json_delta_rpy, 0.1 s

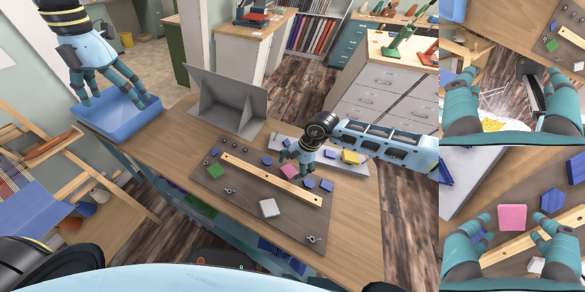R 467 -245 55, 0 0 -100, -84 -54 0, 66, tips 18 -41 131, 19 41 131, -19 41 131, -19 -40 131. L 414 284 362, 0 0 -100, 0 -100 0, 112, tips 19 66 131, 19 -66 131, -19 -66 131, -19 66 131. Base. Camera 129 8 575, 62 7 -78, 11 -99 0

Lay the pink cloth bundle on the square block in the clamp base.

{"right": {"position": {"x": 0.1, "y": -0.9, "z": -3.7}}}
